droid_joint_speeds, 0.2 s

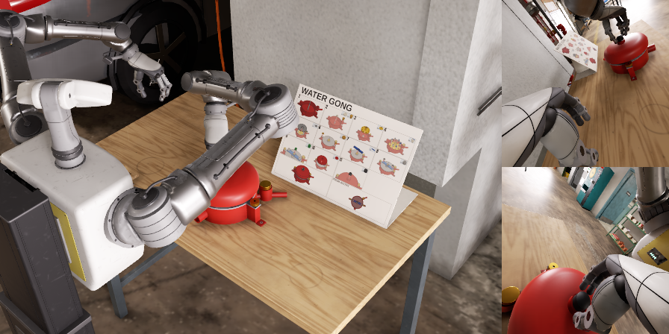R joints 101 28 -86 96 129 -104 -134, 508 -15 152, 0 0 -100, -76 -65 0, 39, tips 14 23 134, 25 78 135, 7 79 135, -11 43 71. L joints 105 87 -112 100 138 -46 -51, 608 402 177, 0 0 -100, -49 87 0, 49, tips 13 -18 134, 25 -84 135, 7 -83 135, -11 -43 71. Torso joints 672. Base. Camera -487 -1056 1273, 57 54 -62, 66 -75 -3

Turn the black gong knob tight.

[0.00, 0.01, 0.00, 0.01, 0.00, 0.00, 0.00, 0.65, 0.002, 0.014, 0.000, 0.000, -0.009, 0.000, 0.000, -0.010, 0.000, 0.000, 0.000, 0.000, 0.00, 0.00, 0.00, 0.00, 0.00, 0.00, 0.00, 0.53, 0.000, 0.000, 0.000, 0.000, 0.000, 0.000, 0.000, 0.000, 0.000, 0.000, 0.000, 0.000, 0.000, 0.000, 0.000, 0.00]
